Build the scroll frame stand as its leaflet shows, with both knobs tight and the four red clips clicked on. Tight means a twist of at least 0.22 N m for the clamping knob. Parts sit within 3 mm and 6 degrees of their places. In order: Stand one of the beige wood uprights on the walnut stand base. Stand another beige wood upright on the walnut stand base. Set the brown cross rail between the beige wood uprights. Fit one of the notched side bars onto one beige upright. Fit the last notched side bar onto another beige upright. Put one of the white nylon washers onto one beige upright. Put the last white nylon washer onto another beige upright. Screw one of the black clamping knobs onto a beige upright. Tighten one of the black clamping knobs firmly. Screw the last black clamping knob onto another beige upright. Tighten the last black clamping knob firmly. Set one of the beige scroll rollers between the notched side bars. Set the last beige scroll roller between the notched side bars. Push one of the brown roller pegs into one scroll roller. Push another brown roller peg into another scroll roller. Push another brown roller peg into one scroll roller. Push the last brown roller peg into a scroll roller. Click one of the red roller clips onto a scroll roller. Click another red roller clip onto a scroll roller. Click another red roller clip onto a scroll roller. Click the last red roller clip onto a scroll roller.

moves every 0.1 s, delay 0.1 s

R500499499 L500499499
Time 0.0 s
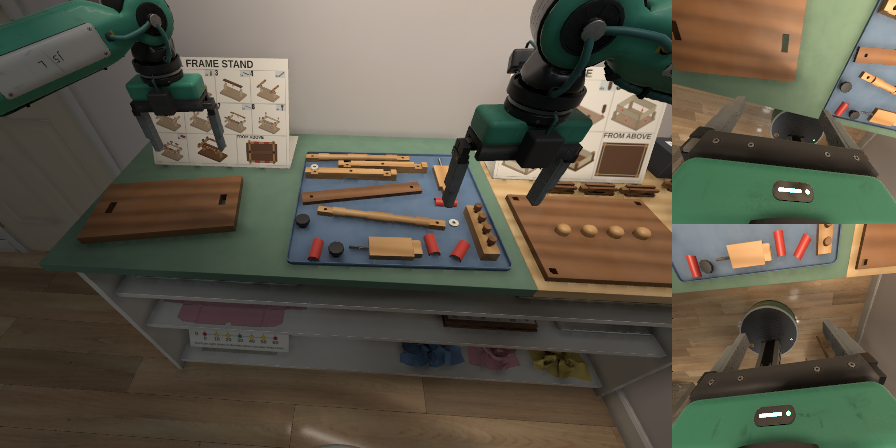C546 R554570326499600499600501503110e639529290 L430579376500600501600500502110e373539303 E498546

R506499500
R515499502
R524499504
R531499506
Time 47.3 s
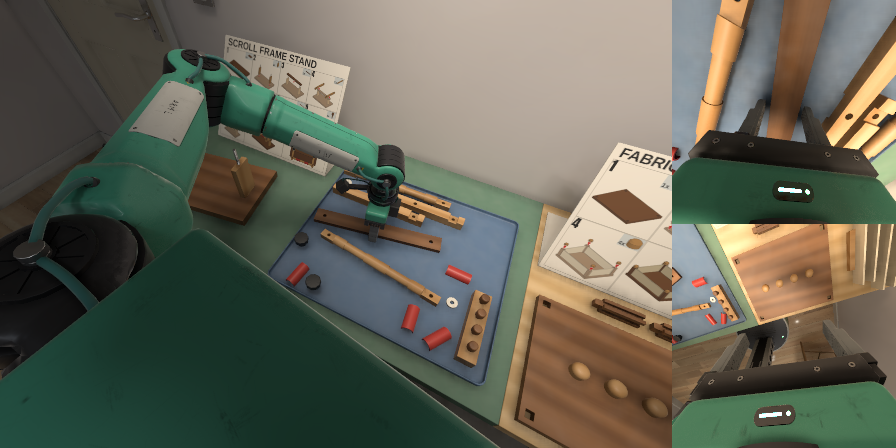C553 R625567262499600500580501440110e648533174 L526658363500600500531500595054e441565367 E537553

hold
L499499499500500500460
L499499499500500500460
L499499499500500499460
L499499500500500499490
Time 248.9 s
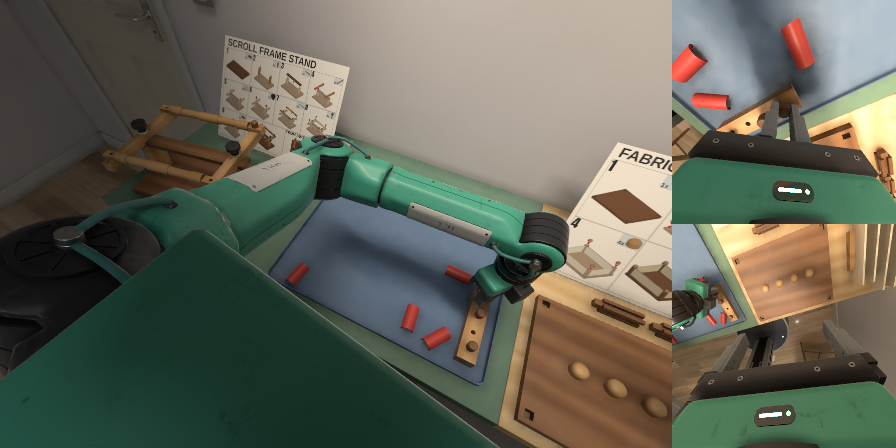C553 R624567262499600500580501440110e648533174 L578649311500600500594500535016e493593351 E537553

L497464501500499500500
L492459502500498500500
L476464509500497500500
L460473516500496500500
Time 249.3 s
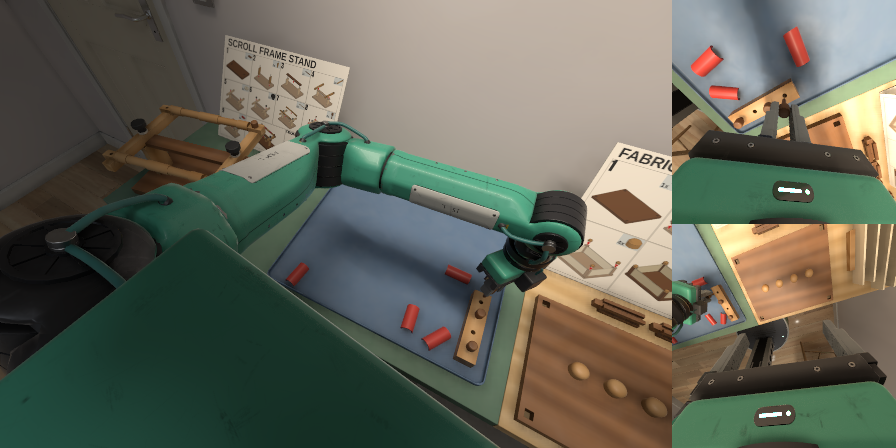C553 R624567262499600500580501440110e648533174 L576635311501600500593499537016e493587354 E537553

L452479520499496500500
L450481520499496501500e454495516
L451481520500496501500
L451481520500496501500
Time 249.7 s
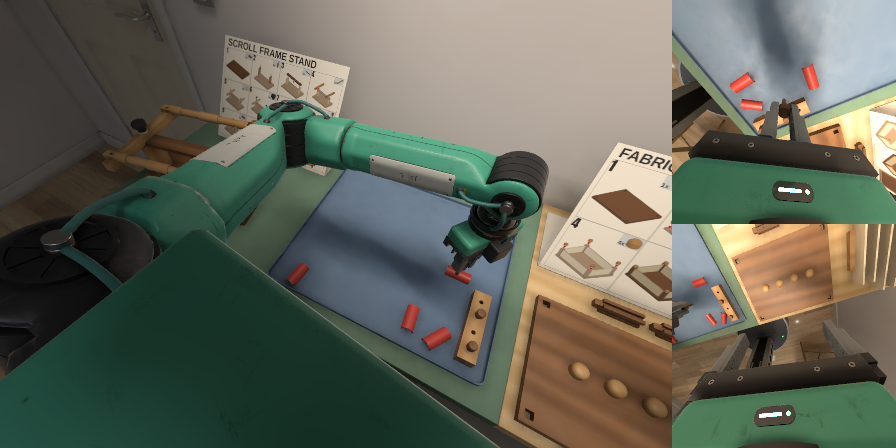C553 R624567262499600500580501440110e648533174 L558625319501600500591499542016e475582361 E537553

L450481520500496501500
L450481520500496500500
L450482521500496500500
L449484521500497501500
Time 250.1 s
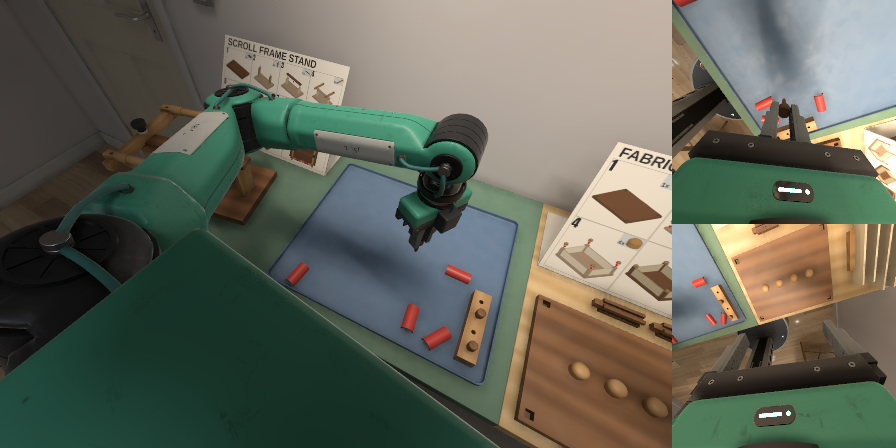C553 R625567262499600500580501440110e648533174 L537617328501600500588499547016e453578366 E537553

L449485520500497501500
L449486520500496500500
L449488520499496500500
L449488520499496501500
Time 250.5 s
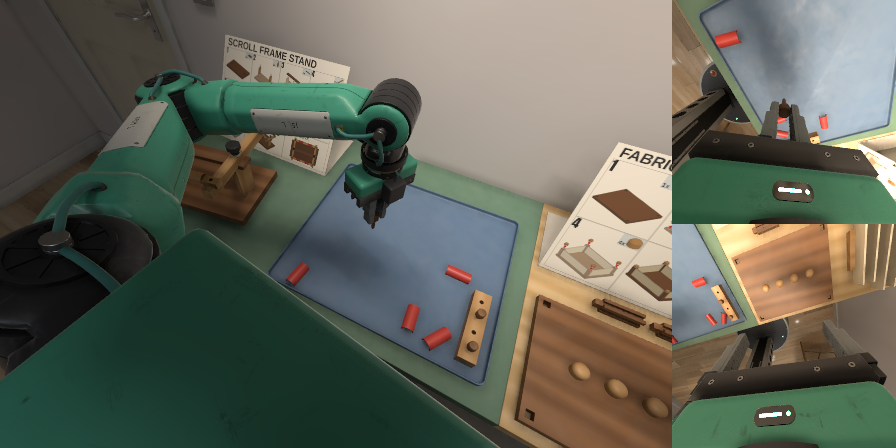C553 R625567262499600500580501440110e648533174 L516610337501600500585499552016e427572364 E537553

L449488520500496501500
L449490519500496500500
L449491519500496500500
L448492519500496501500
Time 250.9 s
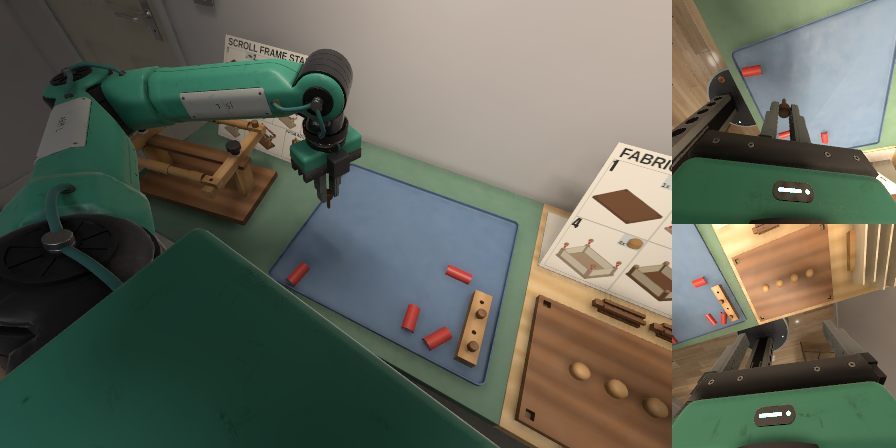C553 R625567262499600500580501440110e648533174 L494605346501600500582499557016e401565354 E537553

L449493520500496501500
L449494520500496500500
L448495519500496500500
L448497519500496500500
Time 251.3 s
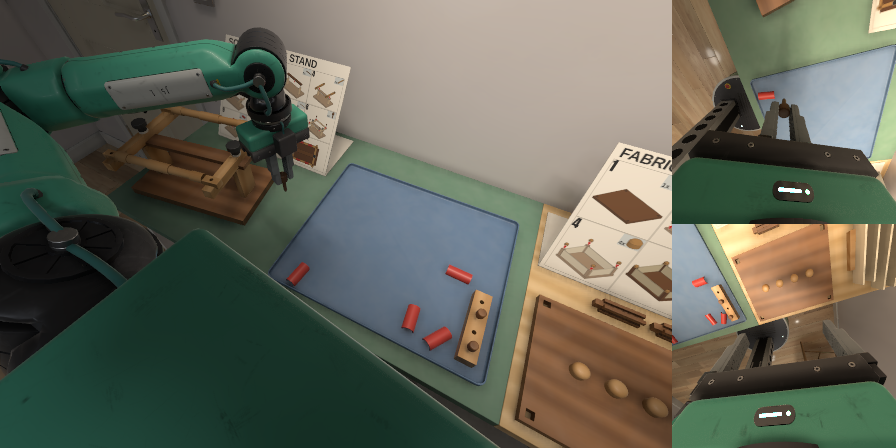C553 R625567262499600500580501440110e648533174 L472603355501600500579500562016e380556338 E537553

L448498519501496500500
L448498518501496501500e476484463
L449497518500496501500e481488467
L451498519500497500500
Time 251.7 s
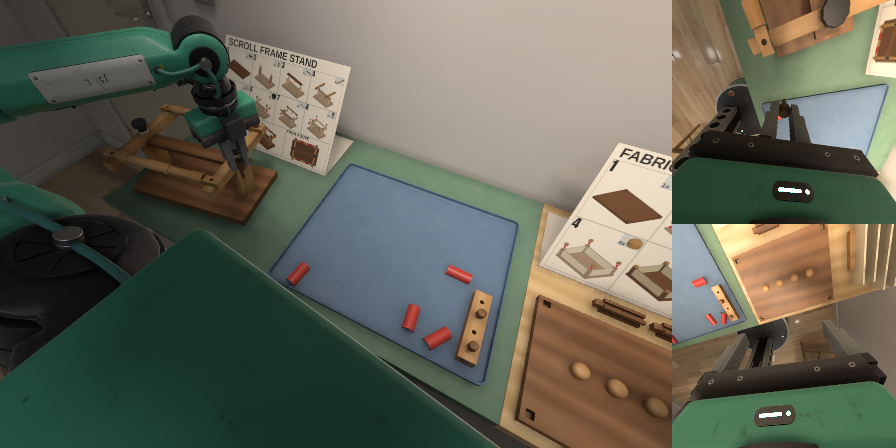C553 R625567262499600500580501440110e649533174 L449602364501600500575499566016e367547320 E537553

L456503516500497500500
L465507512500497500500
L479512507501498501500
L491514502501499501500
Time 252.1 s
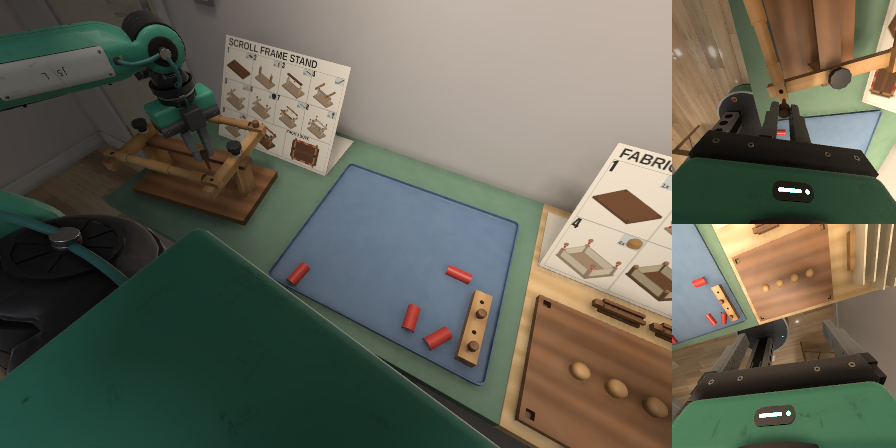C553 R625567262499600500580501440110e649533175 L431603372501600499572499570016e362542309 E537553

L498509499
L500502499
hold
hold
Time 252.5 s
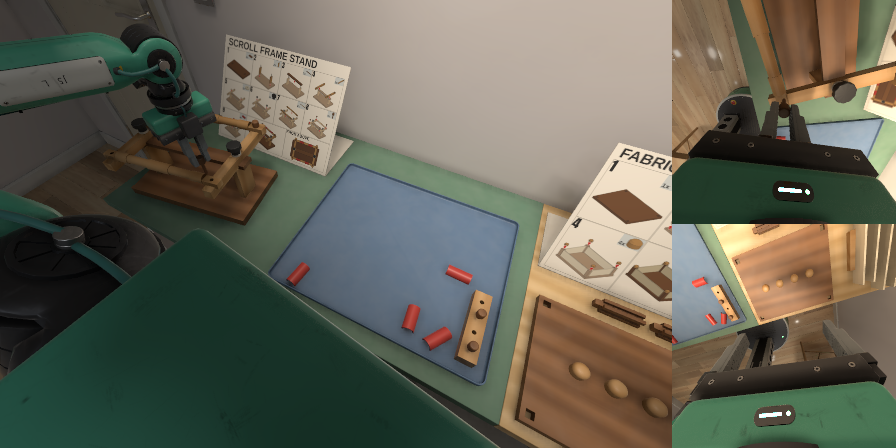C553 R625567262499600500580501440110e649533175 L428608372500600500571500570016e361541308 E537553

hold
hold
L502499499
hold
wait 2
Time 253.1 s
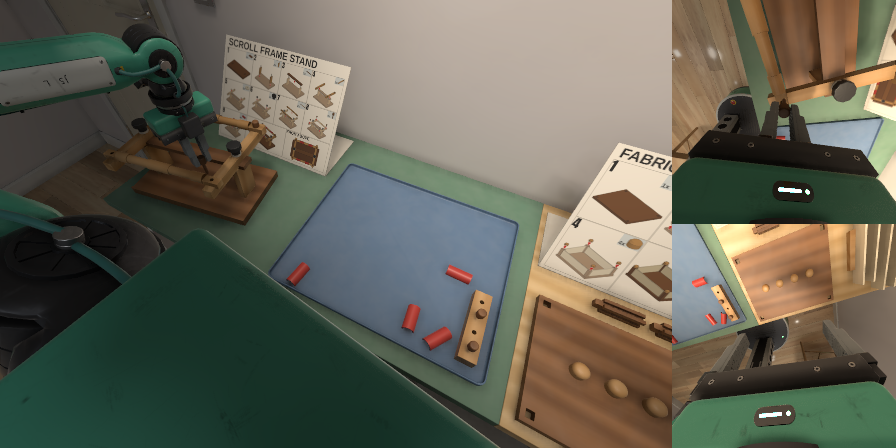C553 R625567262499600500580501440110e649533175 L429608372500600500571500570016e361542308 E537553

L503500494
L506502491500499500500
L505504493
L502506496
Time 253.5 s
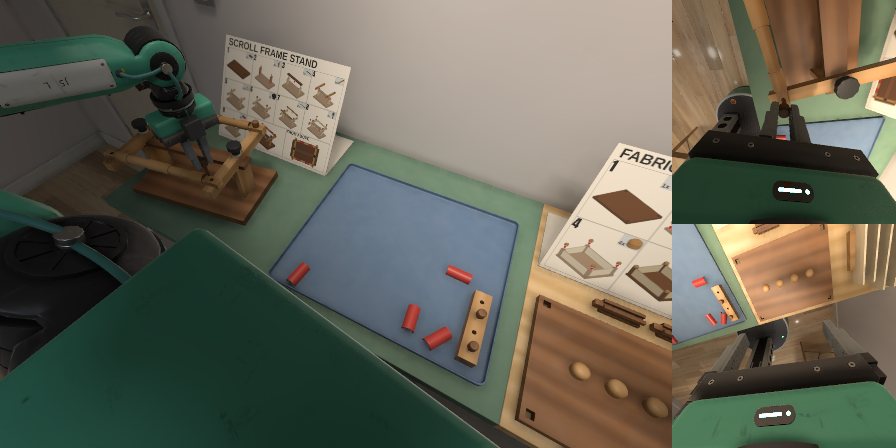C553 R625567262499600500580501440110e649533175 L430608371500600500571500571016e361541308 E537553

L501507498
L500506499
L499503499
hold
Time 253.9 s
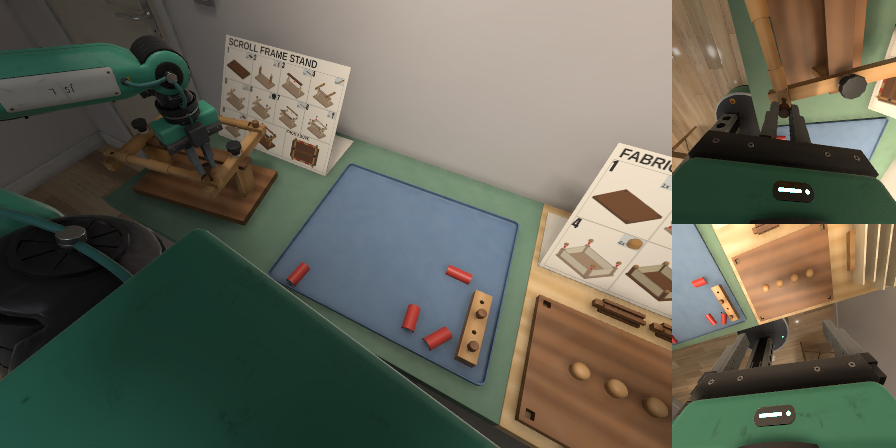C553 R625567262499600500580501440110e649533175 L431611370500600500570500571016e362541309 E537553

L500499498
hold
L500500499
L500504499500501500500
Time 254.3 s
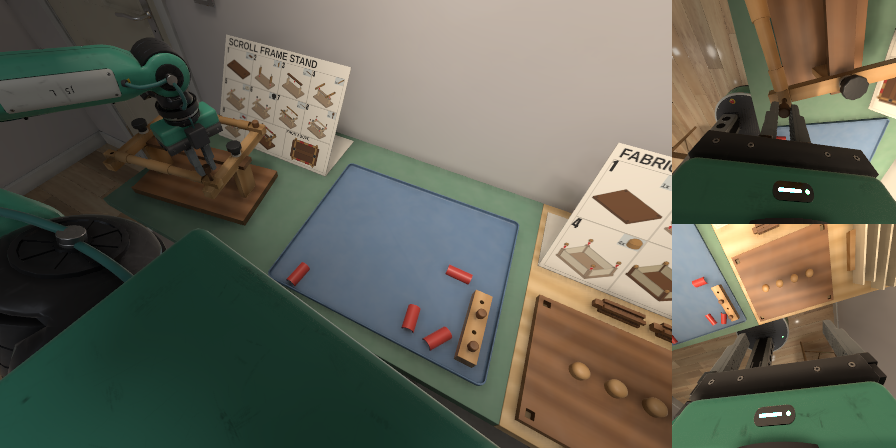C553 R625567262499600500580501440110e649533175 L431612370500600500570500571016e361541309 E537553

L500508499
L500511499
L500511499
L500509499
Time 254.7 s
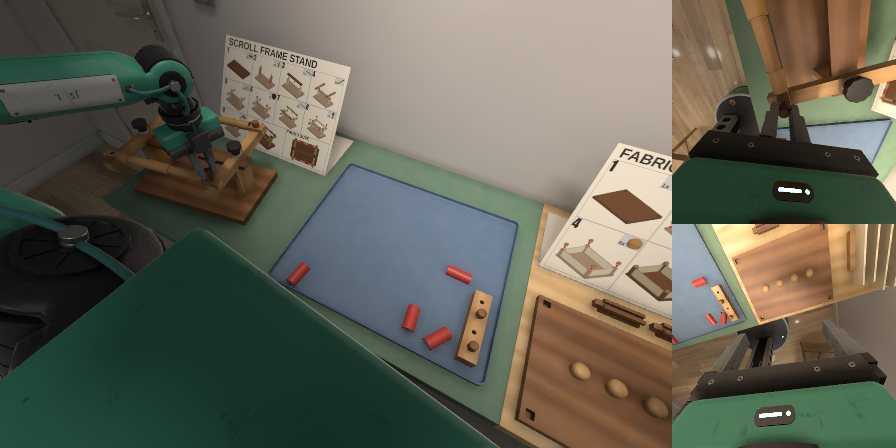C553 R625567262499600500580501440110e649533175 L431615370500600500571500570016e362541310 E537553

L500506499
L500503499
hold
hold
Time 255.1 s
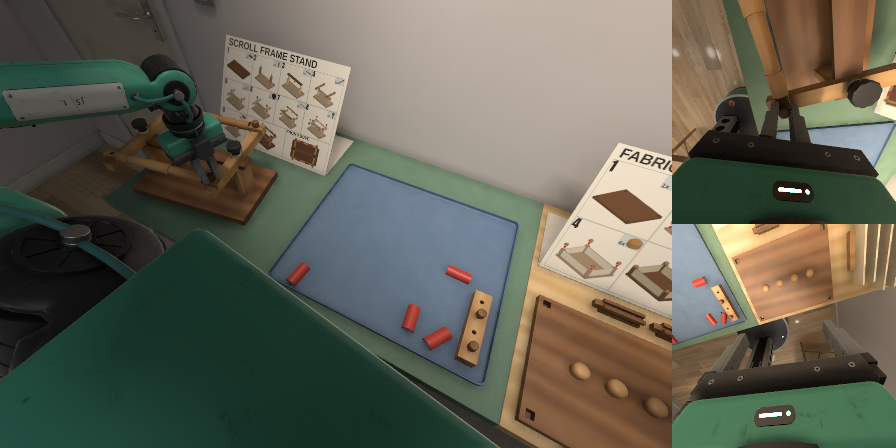C553 R625567262499600500580501440110e649533175 L431618370500600500571500570016e362541310 E537553

L500499499500500500512
hold
hold
hold
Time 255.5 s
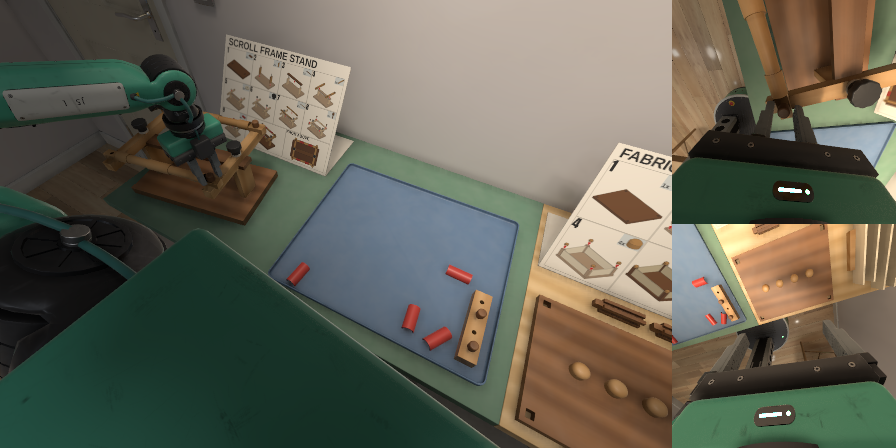C553 R625567262499600500580501440110e649533175 L431618370500600500571500570028e362541310 E537553

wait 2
L500488499e499505499
L501476499500500500504
L507469497
L516470493
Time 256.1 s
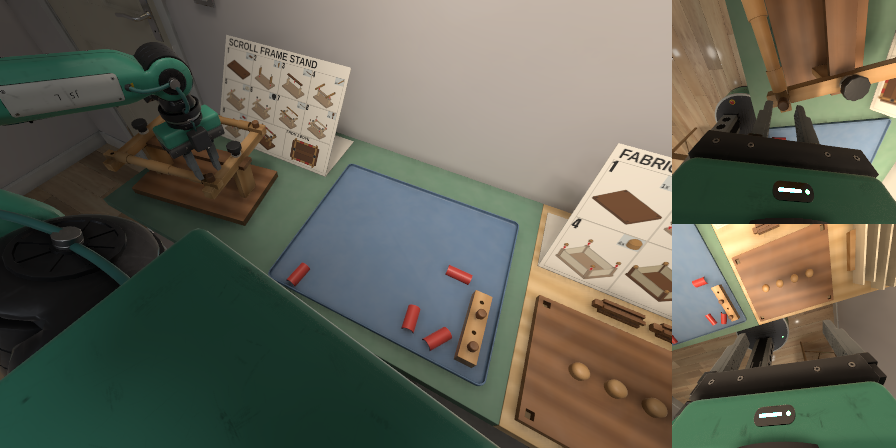C553 R625567262499600500580501440110e649533174 L431612370500600500571500570032e362543309 E537553

L532481488500499500500
L545494484
L550501482
L551501482500499500500
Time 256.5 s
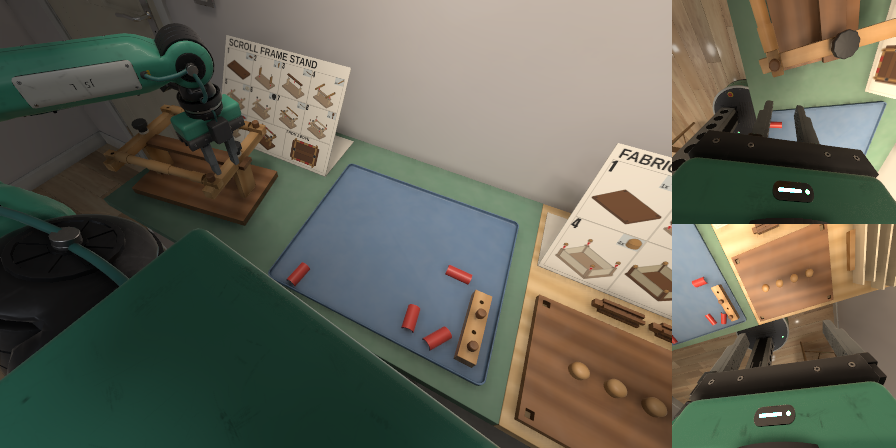C553 R625567262499600500580501440110e649533175 L447605365500600500570500571032e365545316 E537553

L551501481
L551501480500499500500
L550501480
L550502480500499499500
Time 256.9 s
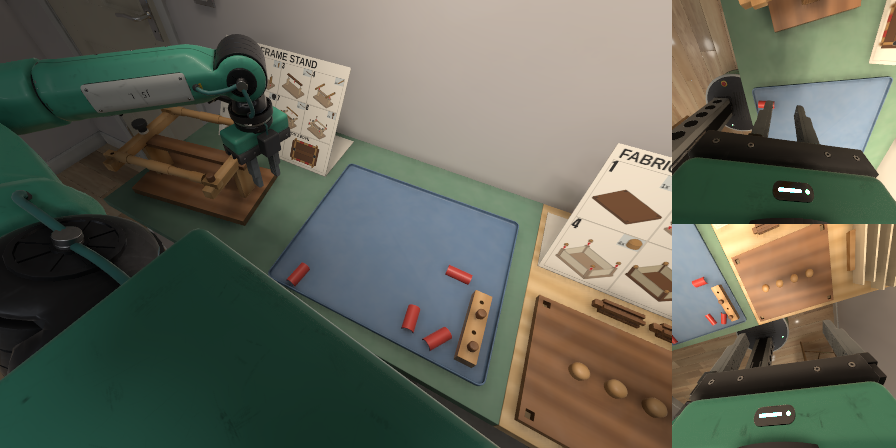C553 R625567262499600500580501440110e649533174 L469606357500600500569500572032e376554333 E537553

L549504478
L548505476500499500500e549518537
L547506475e552517534
L547506474500499500500
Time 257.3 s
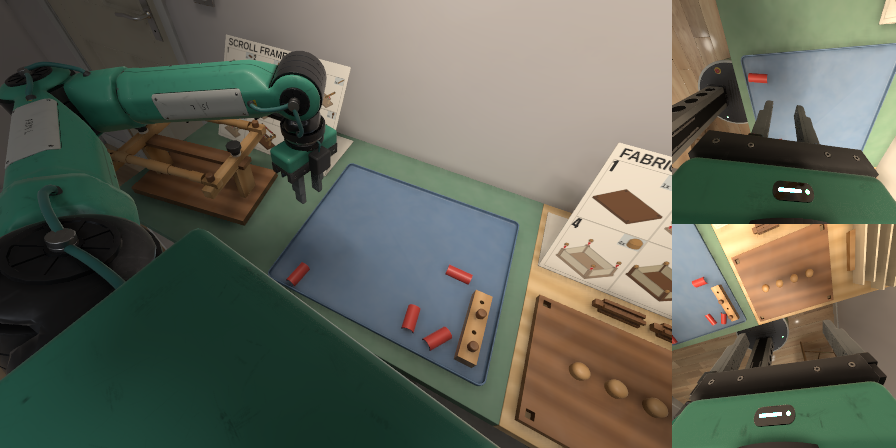C553 R625567262499600500580501440110e648532174 L490608347500600500568500573032e395562350 E537553

L545508472
L544509471500499499500
L544510471
L544510470
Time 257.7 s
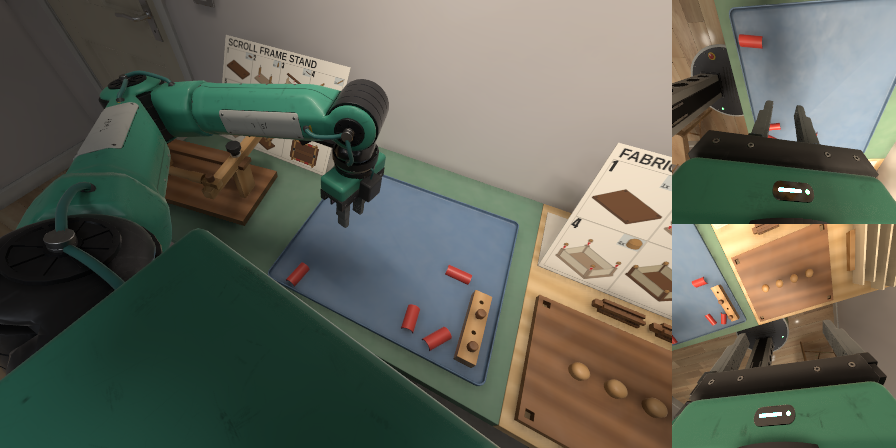C553 R625567262499600500580501440110e648533174 L510612335500600500567500574032e419571361 E537553

L542511469500499500500
L540513468e557514505
L539514466
L538514466500499499500e554506499
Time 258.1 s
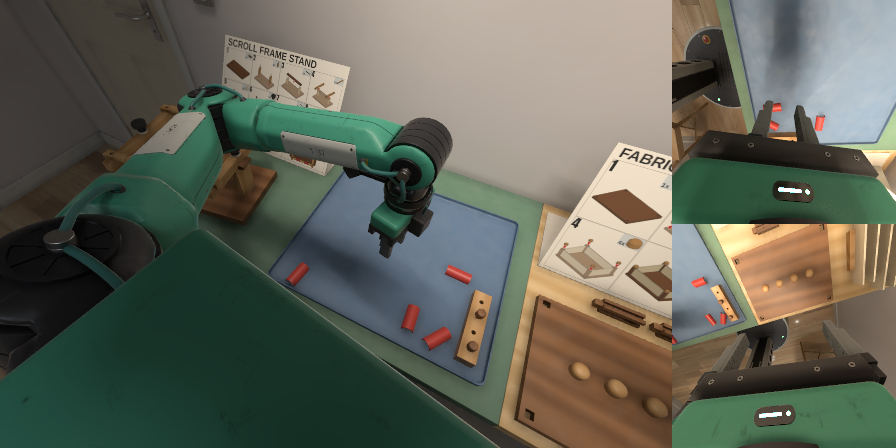C553 R625567262499600500580501440110e648533174 L528617321499600500566500575032e445578365 E537553

L537515465e553500497
L536516465500499499500e553504492
L535517464
L535517464500499499500
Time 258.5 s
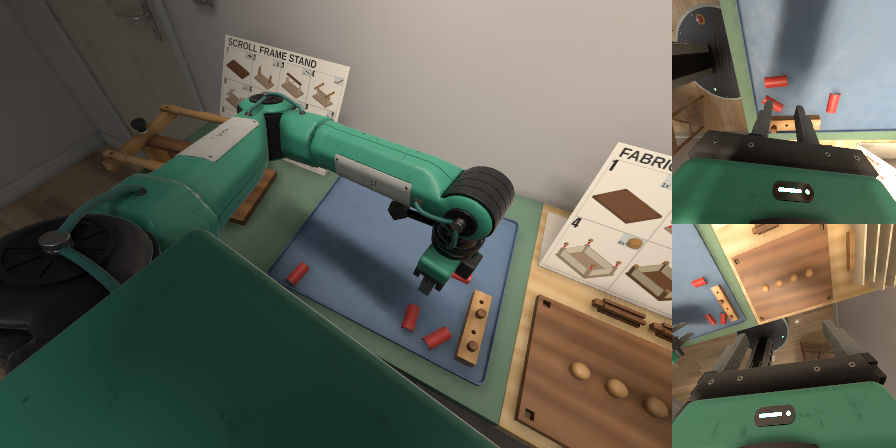C553 R625567262499600500580501440110e648533174 L545624306500600500565500576032e469580363 E537553

L535516465
L533516466500499500500
L528518471
L521519478500499499500
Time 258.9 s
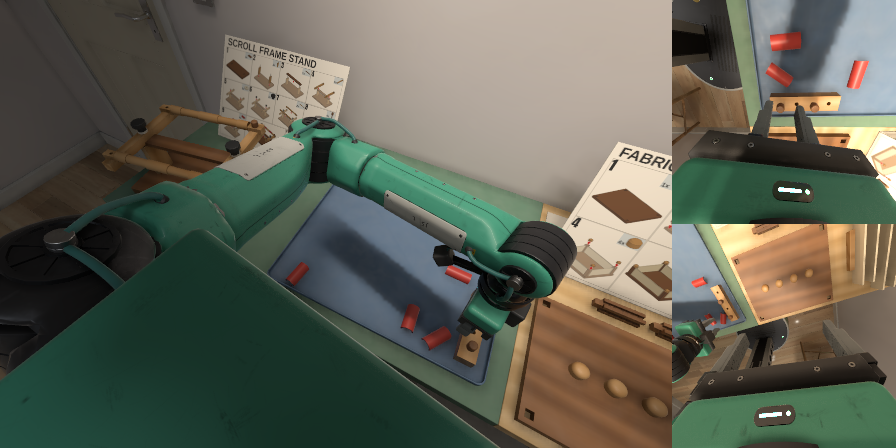C553 R625567262499600500580501440110e648533174 L560632291499600500564501577032e490587355 E537553

L511519488
L503517495
L500509499
L499502500
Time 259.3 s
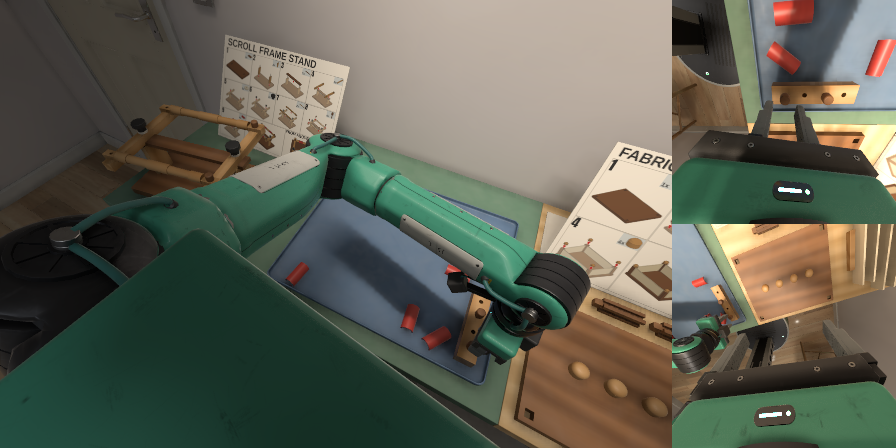C553 R624567262499600500580501440110e648533175 L565640287500600500563500577032e497591350 E537553

hold
hold
hold
hold
L497499500
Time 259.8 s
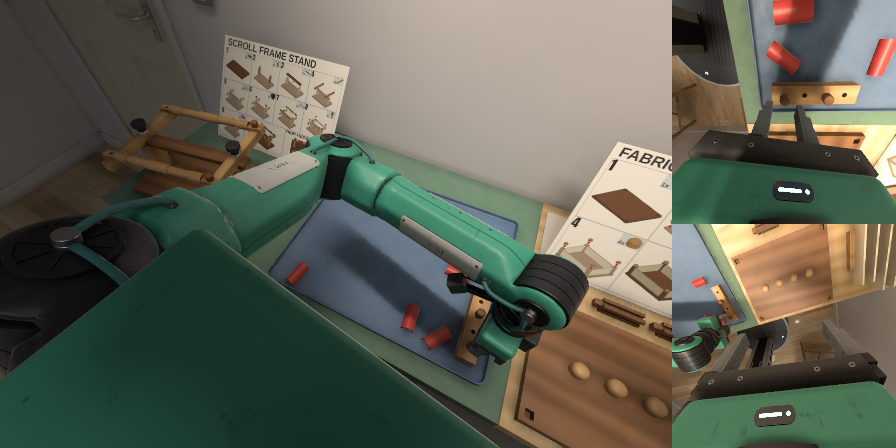C553 R624567262499600500580501440110e648533175 L565640287500600500563500577032e496591350 E537553

L497500501
hold
L498499500
hold
hold
